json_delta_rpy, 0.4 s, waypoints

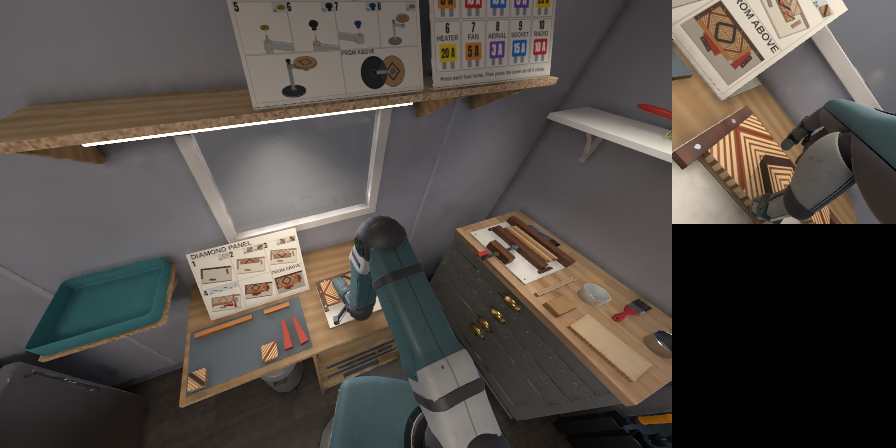R 479 275 79, 28 5 -96, 74 63 25, 40, tips 15 8 124, 15 84 125, 6 43 73. Base. Camera 20 190 943, 69 15 -70, 21 -98 0

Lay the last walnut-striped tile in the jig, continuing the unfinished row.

{"arm": {"position": {"x": -111.1, "y": 116.1, "z": 9.2}, "rotation": {"roll": -7.3, "pitch": -1.1, "yaw": 25.2}, "thumb": {"thumb_x": 0.1, "thumb_y": 0.2, "thumb_z": 0.0}, "index": {"index_x": 0.0, "index_y": 1.0, "index_z": 0.0}, "middle": {"middle_x": 0.0, "middle_y": 0.0, "middle_z": 0.5}}}
